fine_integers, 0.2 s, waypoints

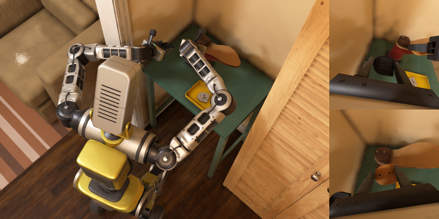R 615 -113 1001, 64 1 -77, 1 -100 0, 56. L 560 26 998, 78 -22 -59, -28 -96 0, 56. Base. Camera -377 -416 2399, 41 19 -89, 42 -91 -1
61538,-11314,100052,-29483,-212,-10756,5613,55961,2616,99831,26651,-3736,13547,5610,0,0,0

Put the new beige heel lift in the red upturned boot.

62756,-10005,100662,-29834,2794,-11475,4614,55970,2627,99832,26643,-3738,13545,4611,0,0,4
